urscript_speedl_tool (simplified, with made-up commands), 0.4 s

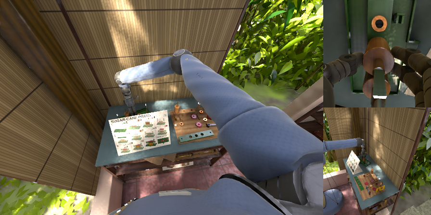R -271 749 671, 0 100 1, 47 0 -88, 41, tips 0 -32 177, 15 32 178, -15 31 178. Base. Head -13 46. Camera 862, 0 72 69, 100 0 0

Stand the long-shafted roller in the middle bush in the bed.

speedl(in_tool([0.000, 0.000, 0.000, 0.00, 0.00, 0.00]), a=5)
rq_move(169)
set_thumb([0.000, -0.045, 0.010])
set_index([0.000, 0.036, 0.005])
set_middle([0.000, 0.036, 0.007])
set_base([0.000, 0.000, 0.000])
set_head([0.00, 0.00])
